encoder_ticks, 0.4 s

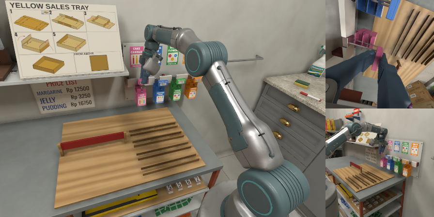R joints 2 51 46 10 80 -84, 764 16 1062, 5 17 -98, -99 17 -2, 13. Torso joints 168. Base. Camera -42 404 1507, 69 -45 -57, -50 -86 7
2071,2630,2573,2161,2961,1091,13,168,0,0,2048

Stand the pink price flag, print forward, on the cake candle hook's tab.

2069,2639,2573,2157,2959,1093,11,168,0,0,2048
